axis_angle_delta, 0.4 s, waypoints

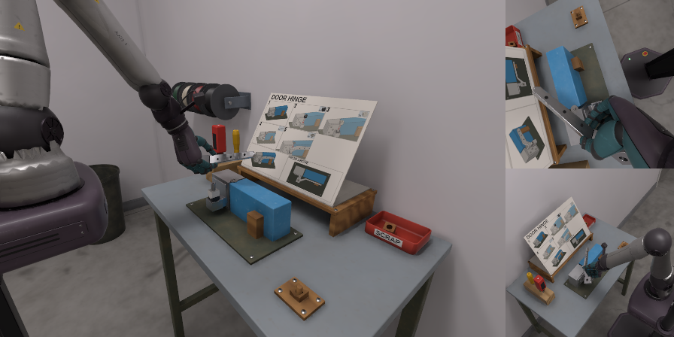R 454 91 180, 80 31 -52, -31 -52 -80, 21, tips 15 28 124, 20 65 126, 4 64 126, -13 64 121, -28 63 109. Base. Camera 117 -547 416, 57 74 -35, 79 -61 -1

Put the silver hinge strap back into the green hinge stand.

position: 0.4 -4.0 -1.4; rotation: 0.54 -0.58 -0.61 19.8; gripper: 0.7; thumb: 0.0 2.8 -1.0; index: 0.0 -1.8 -0.6; middle: 0.0 -1.0 -0.4; ring: 0.0 -0.2 -0.1; little: 0.0 -0.2 -0.1
base: 0.0 0.0 0.0
